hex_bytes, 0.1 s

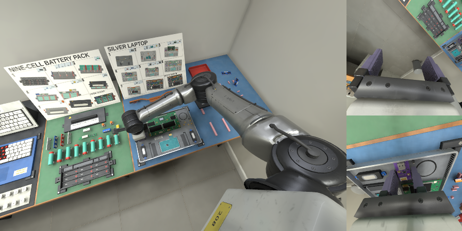R -167 665 235, 0 100 0, -31 0 95, 33. L -530 279 -129, 0 100 0, 67 0 74, 94. Base. Head -48 62. Camera 696, 0 88 47, 100 0 0

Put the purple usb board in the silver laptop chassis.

80080080080080080099E800800800800800800000800800800800800
